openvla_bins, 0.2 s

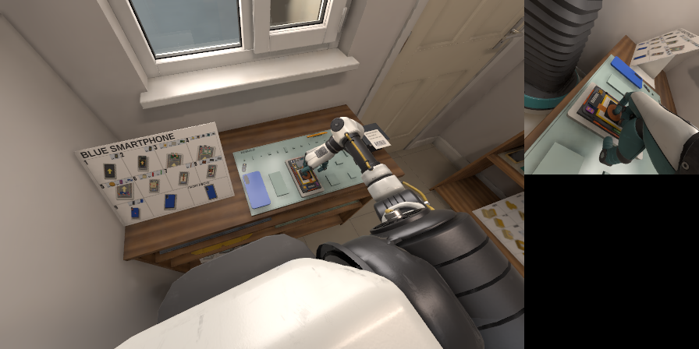R 209 -4 798, 0 53 85, -95 26 -17, 30, tips 16 17 107, 16 78 107, 7 44 74, -10 41 66, -21 40 59. Base. Camera 708, 0 -53 -85

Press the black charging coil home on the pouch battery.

128 129 130 128 128 128 78 128 128 128 128 128 128 128 128 128 128 128 128 128 128 128 128 128 128
